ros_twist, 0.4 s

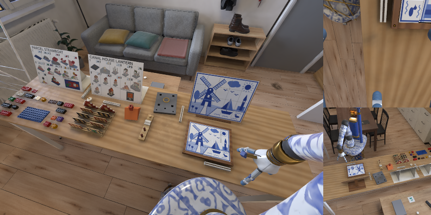R 369 11 156, -3 0 -100, 100 2 -3, 142, tips 0 -82 147, 71 41 146, -71 41 147. Base. Head 45 54. Camera -8 203 789, 42 42 -81, 71 -71 0

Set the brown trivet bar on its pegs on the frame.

twist: {linear: {x: -0.001, y: -0.004, z: 0.002}, angular: {x: 0.00, y: 0.00, z: 0.00}}
gripper: {position: 0.142}
thumb: {thumb_x: 0.000, thumb_y: 0.000, thumb_z: 0.000}
index: {index_x: 0.000, index_y: 0.000, index_z: 0.000}
middle: {middle_x: 0.000, middle_y: 0.000, middle_z: 0.000}
cmd_vel: {linear: {x: 0.000, y: 0.000}, angular: {z: 0.000}}
head: {pan: 0.00, tilt: 0.00}
